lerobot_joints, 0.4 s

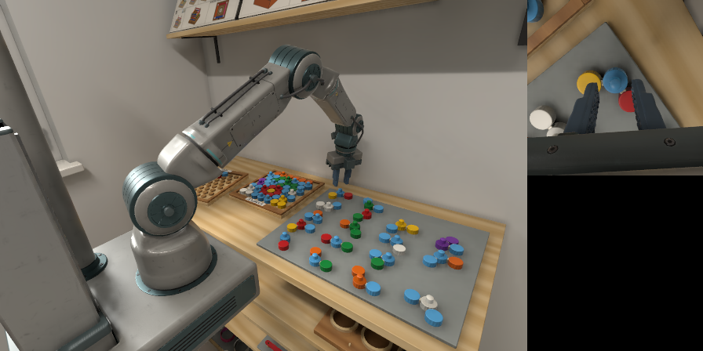R joints 14 56 17 75 -7 47 -60, 703 -14 66, 8 14 -99, 87 -50 0, 33. Torso joints 540. Base. Camera -123 -471 524, 63 66 -41, 69 -72 -9
{"j1.pos": 13.8, "j2.pos": 55.9, "j3.pos": 16.7, "j4.pos": 74.5, "j5.pos": -7.2, "j6.pos": 47.0, "j7.pos": -60.0, "grip.pos": 30, "t1.pos": 540.3, "forward.pos": 0.0, "left.pos": 0.0, "turn_left.pos": 0.0}

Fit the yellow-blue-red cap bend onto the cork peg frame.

{"j1.pos": 13.6, "j2.pos": 57.3, "j3.pos": 16.5, "j4.pos": 74.4, "j5.pos": -7.4, "j6.pos": 45.8, "j7.pos": -60.0, "grip.pos": 30, "t1.pos": 540.3, "forward.pos": 0.0, "left.pos": 0.0, "turn_left.pos": 0.0}
